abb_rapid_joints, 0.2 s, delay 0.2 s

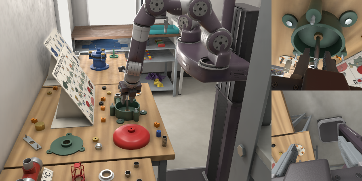R joints 52 -8 12 135 0 41 37, 203 -369 1163, 0 -1 -100, -100 -3 0, 94. L joints -3 35 37 98 87 24 24, 425 75 938, 12 -42 -90, 96 27 0, 32. Torso joints 830. Base. Camera 508 1242 1545, -10 -90 -43, -99 11 -1
T_ROB_R: MoveAbsJ [51.7,-8.4,12.0,134.8,-0.3,41.1,36.7], vmax, fine, tool0;
T_ROB_R: g_MoveTo 94.0;
T_ROB_L: MoveAbsJ [-3.4,35.3,36.5,97.7,87.3,24.4,23.8], vmax, fine, tool0;
T_ROB_L: g_MoveTo 32.3;
Set_torso [830.1];
Set_base [0.0,0.0,0.0];

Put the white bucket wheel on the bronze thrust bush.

T_ROB_R: MoveAbsJ [51.7,-8.3,12.0,134.7,-0.3,41.1,36.6], vmax, fine, tool0;
T_ROB_L: MoveAbsJ [-7.9,32.6,20.6,107.6,67.4,24.4,48.0], vmax, fine, tool0;
Set_base [0.0,0.1,0.0];
